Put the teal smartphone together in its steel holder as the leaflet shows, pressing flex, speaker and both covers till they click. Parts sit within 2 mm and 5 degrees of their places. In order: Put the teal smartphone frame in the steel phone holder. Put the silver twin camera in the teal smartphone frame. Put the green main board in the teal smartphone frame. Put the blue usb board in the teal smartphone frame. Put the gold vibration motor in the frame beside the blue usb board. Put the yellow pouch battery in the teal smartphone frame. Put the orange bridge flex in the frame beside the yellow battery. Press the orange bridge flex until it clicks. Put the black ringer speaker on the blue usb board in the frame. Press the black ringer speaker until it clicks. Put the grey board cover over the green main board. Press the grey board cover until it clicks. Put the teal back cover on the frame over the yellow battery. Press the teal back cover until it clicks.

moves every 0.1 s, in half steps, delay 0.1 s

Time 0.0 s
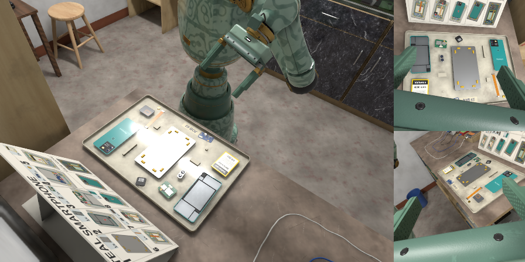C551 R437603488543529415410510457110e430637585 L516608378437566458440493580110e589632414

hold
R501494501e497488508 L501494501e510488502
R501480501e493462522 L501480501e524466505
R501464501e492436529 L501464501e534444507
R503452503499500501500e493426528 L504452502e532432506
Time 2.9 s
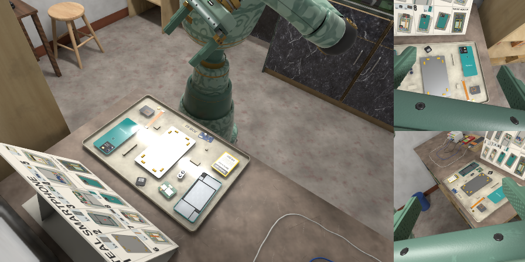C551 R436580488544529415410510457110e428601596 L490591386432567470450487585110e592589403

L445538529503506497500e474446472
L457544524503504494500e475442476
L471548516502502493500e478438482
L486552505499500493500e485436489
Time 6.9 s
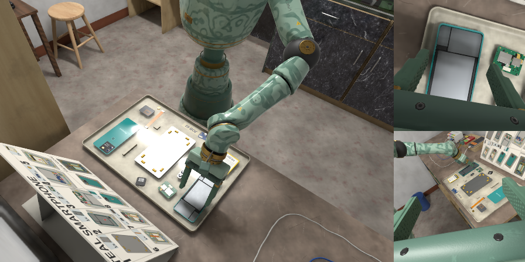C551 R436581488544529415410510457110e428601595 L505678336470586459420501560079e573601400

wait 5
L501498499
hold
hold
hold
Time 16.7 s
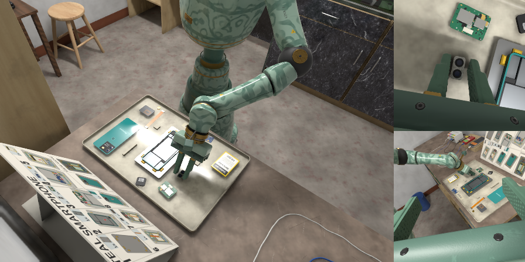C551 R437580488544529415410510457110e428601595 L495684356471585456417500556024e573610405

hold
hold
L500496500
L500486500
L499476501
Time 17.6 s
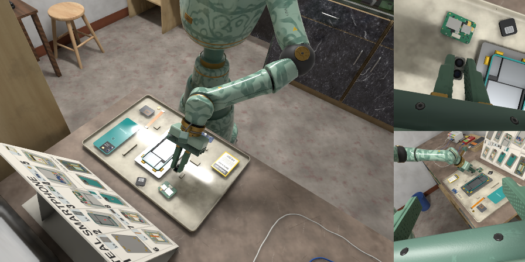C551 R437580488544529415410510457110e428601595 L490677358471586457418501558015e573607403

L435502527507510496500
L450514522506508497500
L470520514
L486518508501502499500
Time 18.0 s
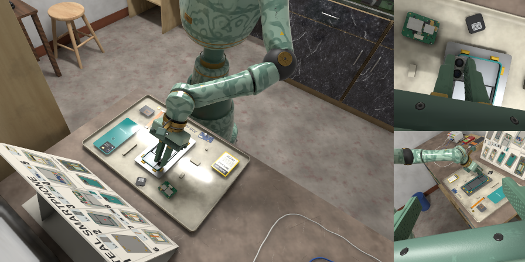C551 R436580488544529415410510457110e428601595 L478678363471588463422500563015e562612403

L496512504
hold
hold
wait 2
L501504499499500501500
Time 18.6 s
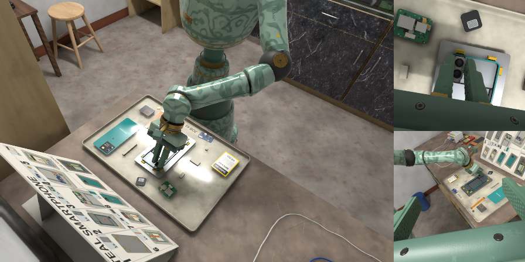C551 R437580488544529415410510457110e428601595 L477680363471589464423501563015e559613404

L501508499
L500508500
L500504500
L500502497
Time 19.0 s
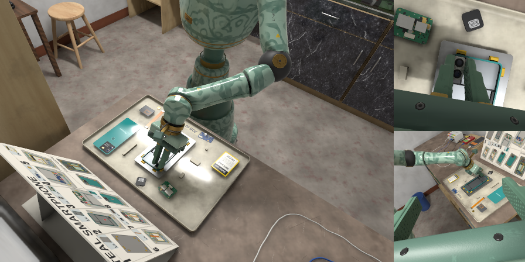C551 R437580488544529415410510457110e428601595 L477682363471588464423501563015e559614405

L502500496
hold
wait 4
L500498497
hold
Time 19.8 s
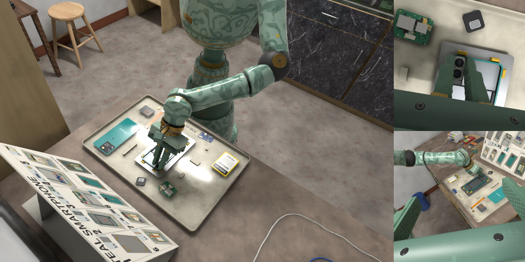C551 R437580488544529415410510457110e428601595 L477682362471588464423500563015e559614405

hold
L500498497499500501510
L500498497499500501508
hold
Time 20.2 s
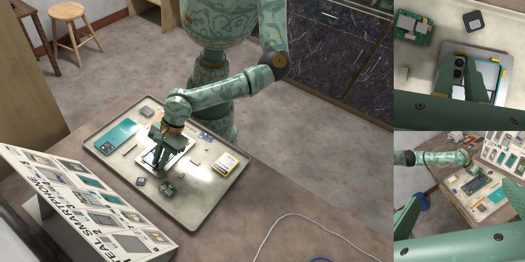C551 R437580488544529415410510457110e428601595 L477682362471588464423500563020e559614405

L501500501
hold
hold
hold
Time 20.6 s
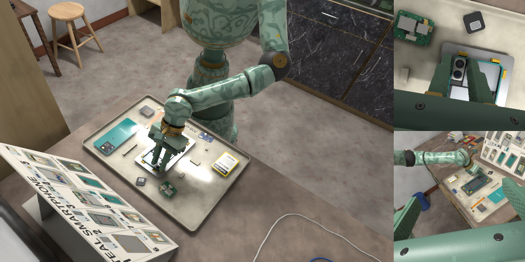C551 R437580488544529415410510457110e428601595 L477682362470588463423500563023e560614405

L501484499500500500535
L502468493
L511464468497504503500
L522470439493508504500
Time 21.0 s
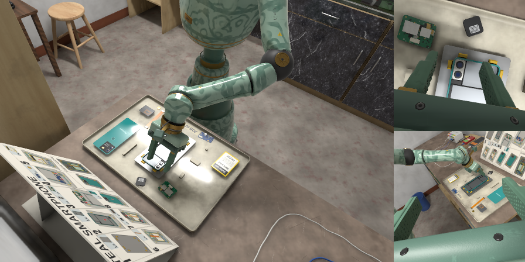C551 R436580488544529415410510457110e428601595 L477677361470588463423500564058e560612404

L529486425493512507500
L527500426493512507500
L521510446494508505500
L511514468496504504500
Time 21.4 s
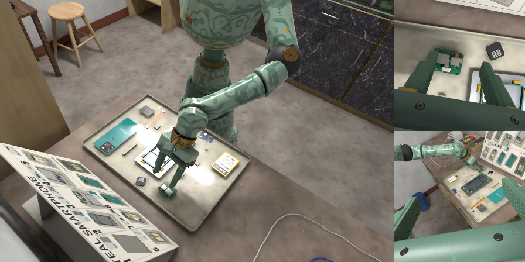C551 R437580488544529415410510457110e428601595 L483675345464585461428501569058e563607401

L506510486
L503504497
hold
hold
hold
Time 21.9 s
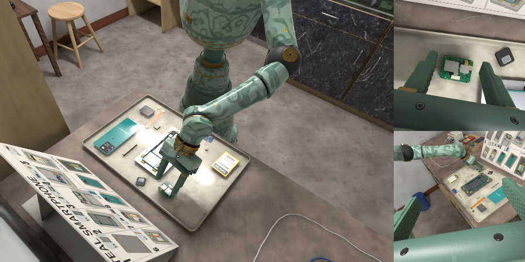C551 R437580488544529415410510457110e428601595 L484677343462584461429501570058e563607401

hold
hold
L500500503
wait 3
L500514500
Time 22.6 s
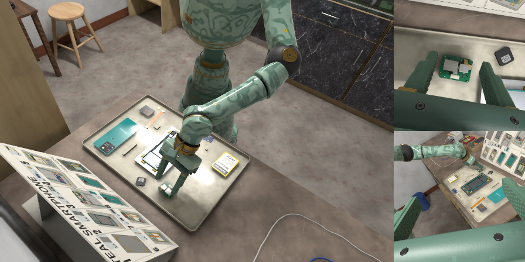C551 R437580488544529415410510457110e428601595 L484677343462584461429501570058e563608401

L500530500e487520512
L500530500501502499500
L501524499
L501516499
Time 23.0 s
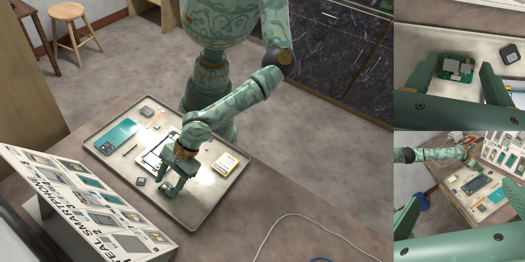C551 R437580488544529415410510457110e428601595 L484683343462584462429501571058e561610403

L501508501
L501502501
hold
L500500500
hold
L500498500500500500460
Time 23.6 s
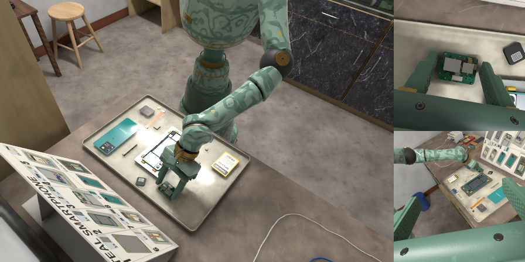C551 R437580488544529415410510457110e428601595 L484685343462584462429501571058e560611403

L500498500500500500460
L500498500499500501460
L501500501499500501490
L501496501500500500490
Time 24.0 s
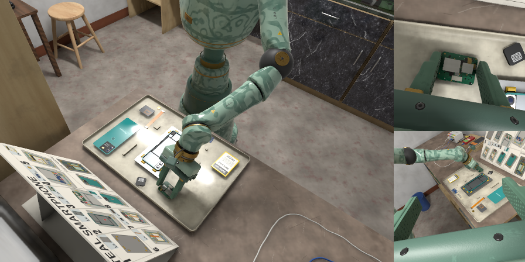C551 R437580488544529415410510457110e428601595 L484685343462584461429501571049e560611403

L500484500501500499490
L498468504501498499500
L488458525503496497500
L477458551506494495500
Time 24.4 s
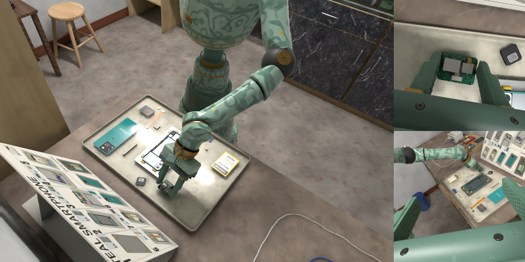C551 R436580488544529415410510457110e428601595 L484681343463584461429501570049e561610402

L463470575510492491500
L455486587513490488500
L457504583512490489500
L465516571510492491500
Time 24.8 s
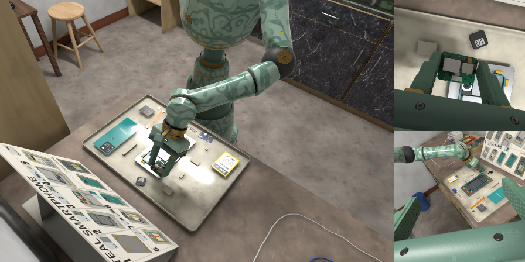C551 R437580488544529415410510457110e428601595 L477675358470589465425501566049e559610402

L475522547507494493500
L486522526
L497514511
hold
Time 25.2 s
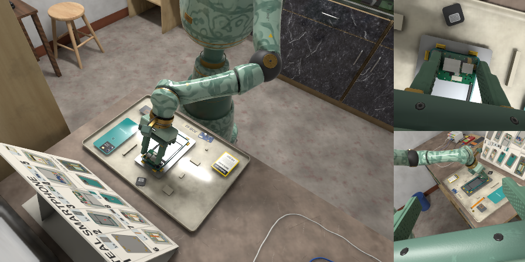C551 R436580488544529415410510457110e428601595 L471679368476592468422501563049e553614405

hold
hold
hold
L500504500
L499508499503500500500
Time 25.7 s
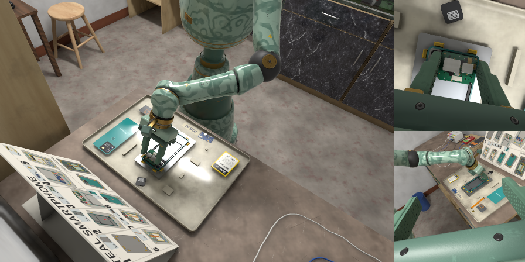C551 R436580488544529415410510457110e428601595 L471680369476592468422501563049e553615405

L499508501
L500504500
L500502500
L497500500
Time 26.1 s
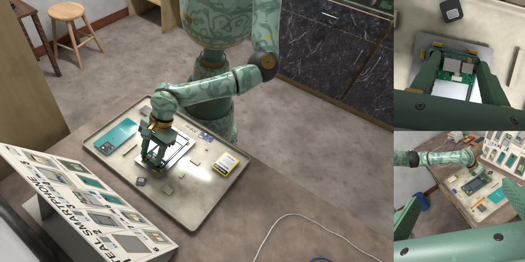C551 R436580488544529415410510457110e428601595 L471682369476592470422500563049e552615406

hold
L497498500
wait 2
L499498499499500501510
L499498499499500501508
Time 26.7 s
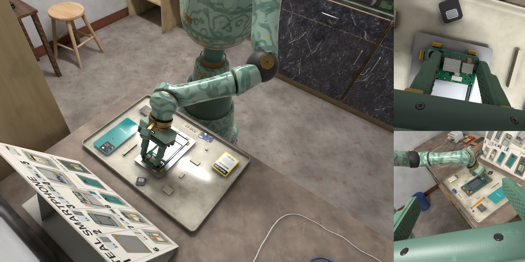C551 R437580488544529415410510457110e428601595 L470682369476592470422500563049e551615406

hold
hold
L501500501
hold
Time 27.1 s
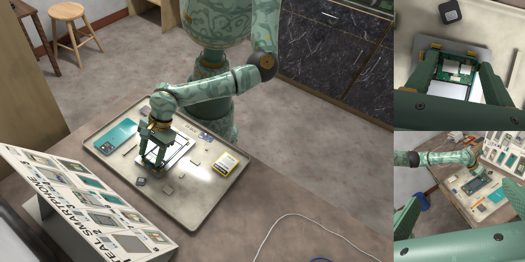C551 R436580488544529415410510457110e428601595 L470682368476592469422500563057e551615406

hold
hold
L501484501500500500505e504500502
L507470505
L528466515500498500500
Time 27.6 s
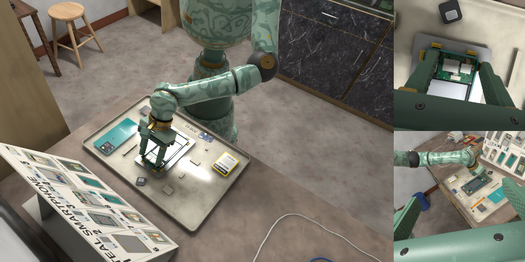C551 R436580488544529415410510457110e428601595 L470681369476592469422500563063e552615406

L554470529499494501500
L573478541499492501500
L587486547499490501500
L593494550499490501500
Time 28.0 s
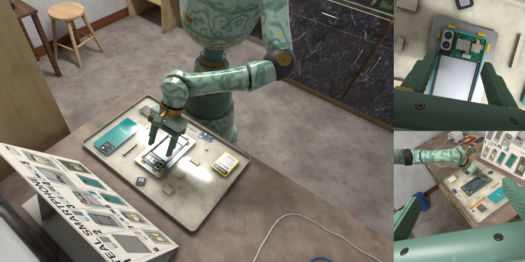C551 R437580488544529415410510457110e428601595 L480674374476591467420500560062e564611404

L593500553499490501500
L593506553499490501500e572452499
L590510550499492501500e562452500
L580516546499492501500
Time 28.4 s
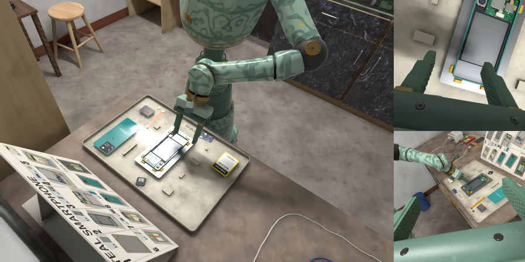C551 R437580488544529415410510457110e428601595 L500674386477590463416500554062e581601403

L566520537499492501500
L547522525
L526522514
L511514506
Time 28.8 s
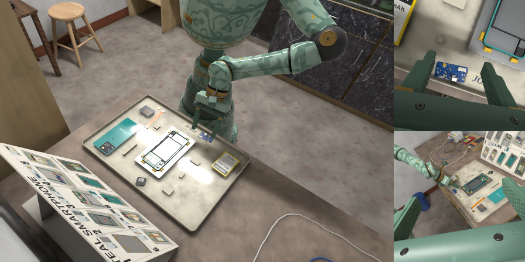C551 R437580488544529415410510457110e428601595 L514678394477589461413500550062e589594403

hold
hold
hold
hold
L500516500499500499500
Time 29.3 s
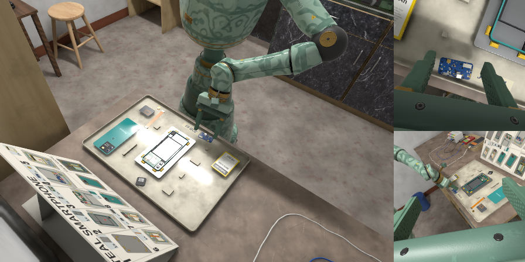C551 R437580488544529415410510457110e428601595 L515679394477589461413500550062e590594404

L500530500
L500530503
L501524501
L501516501
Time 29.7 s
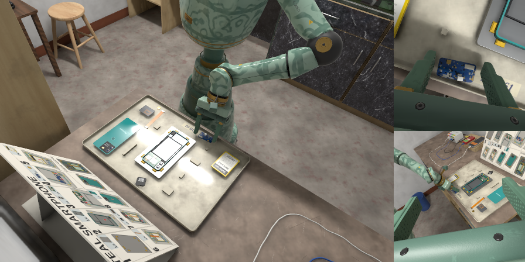C551 R437580488544529415410510457110e428601595 L515685395478589461413501550062e589599406

L500510500
hold
hold
hold
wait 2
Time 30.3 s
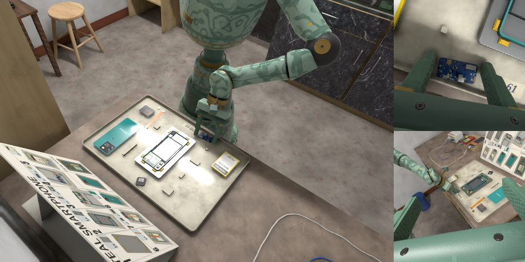C551 R437580488544529415410510457110e428601595 L515687394478589461413500550062e589601407

L500502500500500500460
L500502500500500500460
L500502500500500500460
L500502500500500500490
L500494500500500500490
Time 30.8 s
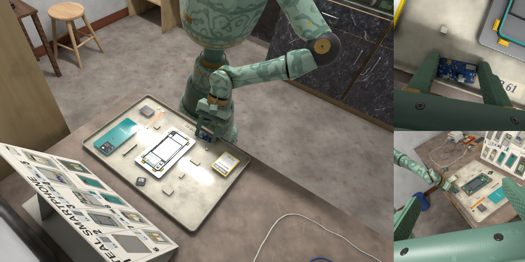C551 R437580488544529415410510457110e428601595 L515687394478589461413500550053e589601407

L500480500500500500490
L490464498497502500500
L473452495496506501500
L448454488494510503500
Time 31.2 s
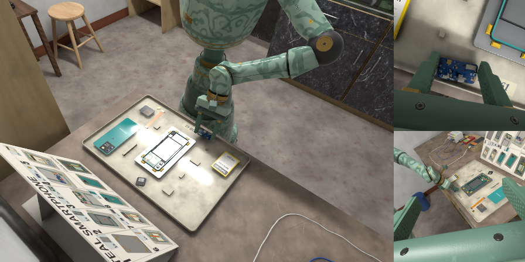C551 R437580488544529415410510457110e428601595 L514681394477589460414501551053e589598405

L424468483491512505500
L417486481490514507500
L424504483491514508500
L442514488493510507500
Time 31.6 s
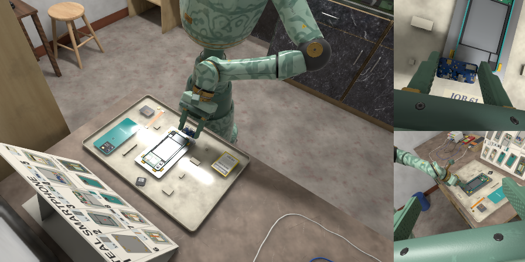C551 R436580488544529415410510457110e428601595 L498676390470585457419501559053e583604405

L466520496496506504500
L486518499497504503500
L497510500
hold
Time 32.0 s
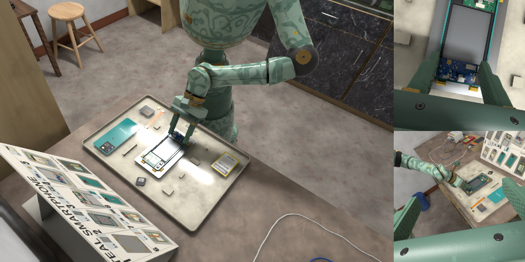C551 R437580488544529415410510457110e428601595 L491680389466583456422501562053e578611407

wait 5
L501498499
hold
hold
hold
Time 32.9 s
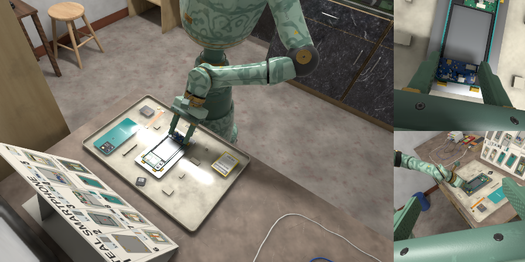C551 R437580488544529415410510457110e428601595 L492680389466583456422501562053e579610407

L500504500501500501500
L500510500
L501510501
hold
L503502500
